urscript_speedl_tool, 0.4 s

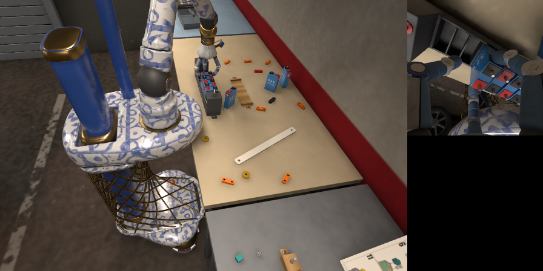R 33 652 990, -1 100 0, 19 0 -98, 54, tips 0 -31 145, 34 16 146, -34 16 146. Base. Camera 1607, 2 75 66, 100 -3 0

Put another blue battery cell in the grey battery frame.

speedl(in_tool([-0.002, -0.001, 0.012, 0.00, 0.00, 0.00]), a=5)
rq_move(184)
set_thumb([0.000, 0.000, 0.000])
set_index([0.000, 0.000, 0.000])
set_middle([0.000, 0.000, 0.000])
set_base([0.000, 0.000, 0.000])
